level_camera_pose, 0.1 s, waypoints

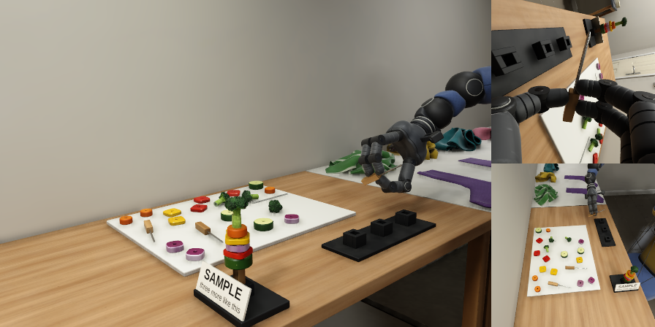R 276 248 941, -71 45 -55, -55 -84 2, 7, tips 0 -16 158, 15 13 159, -15 14 160. Camera 349, -1 21 98, 100 4 0
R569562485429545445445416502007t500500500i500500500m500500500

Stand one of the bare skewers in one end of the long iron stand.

R572561482426535443440427533000t500505497i500498499m500494497
